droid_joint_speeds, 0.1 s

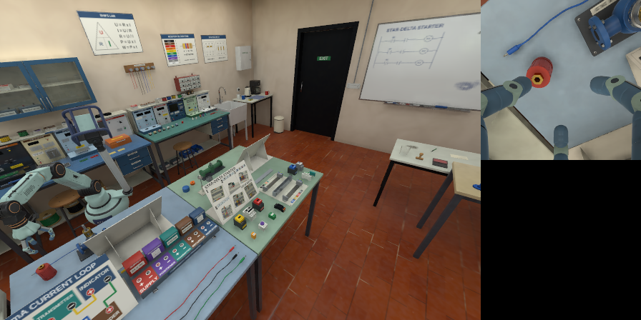R joints 2 19 64 1 86 -62, 529 -14 1081, 0 1 -100, 50 87 1, 71, tips 0 -44 146, 38 22 146, -38 22 147. Torso joints 168. Base. Camera 1438 863 1894, -83 22 -52, 29 95 -7

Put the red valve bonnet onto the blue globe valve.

[0.20, 0.27, -0.05, 0.04, -0.23, -0.20, 0.49, 0.000, 0.000, 0.000, 0.000, 0.000, 0.000, 0.000, 0.000, 0.000, 0.000, 0.000, 0.000, 0.00]
